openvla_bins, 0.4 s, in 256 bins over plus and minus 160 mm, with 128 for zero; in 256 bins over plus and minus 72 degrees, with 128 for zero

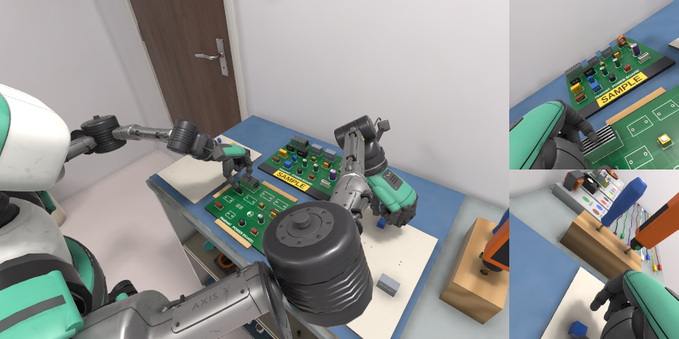R 307 109 585, 10 76 64, 71 40 -58, 21, tips 15 21 124, 15 71 125, 7 44 74, -10 40 66, -21 39 59. L -36 26 723, 23 78 59, -69 55 -47, 20, tips 15 -22 124, 15 -71 126, 6 -43 74, -10 -40 65, -22 -39 59. Base. Camera 551, -10 -76 -64

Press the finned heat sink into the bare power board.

128 128 128 128 128 128 57 128 128 128 128 128 128 128 128 128 128 128 128 128 128 128 127 125 125 128 128 128 54 128 128 128 128 128 128 128 128 128 128 128 128 128 128 128 128 128 128
